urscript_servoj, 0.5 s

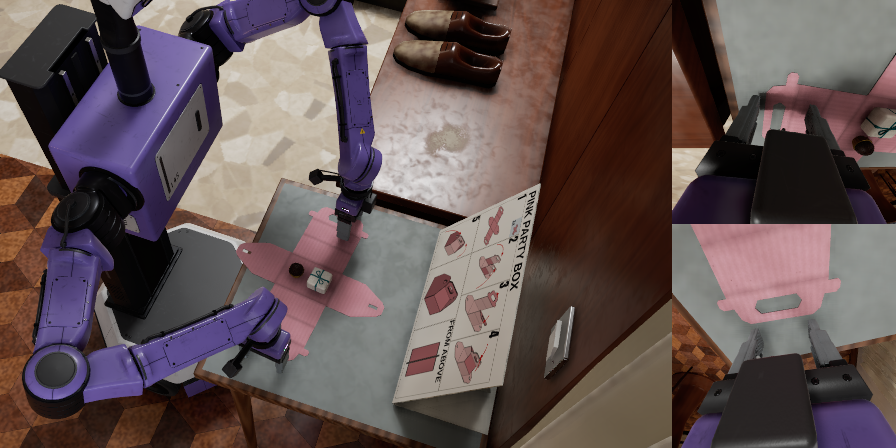R joints 107 73 62 125 -64 -94 -6, 405 -282 769, -1 -1 -100, 100 -9 -1, 66. L joints 126 17 40 105 -40 -56 67, 466 78 771, -1 -6 -100, -10 -99 6, 66. Torso joints 614. Base. Camera 632 -706 2052, -13 51 -85, 94 32 5
servoj([1.8682, 1.2792, 1.0876, 2.1854, -1.1246, -1.6406, -0.0969]) # right
rq_move(77) # right
servoj([2.2051, 0.2919, 0.7007, 1.8275, -0.6906, -0.9763, 1.1769]) # left
rq_move(75) # left
set_torso([0.614])
set_base([0.000, 0.000, 0.0000])

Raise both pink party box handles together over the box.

servoj([1.8291, 1.2711, 1.0930, 2.1727, -1.1603, -1.6103, -0.1073]) # right
servoj([2.1782, 0.2793, 0.6884, 1.8141, -0.7098, -0.9492, 1.1699]) # left
set_base([0.000, 0.000, -0.0003])
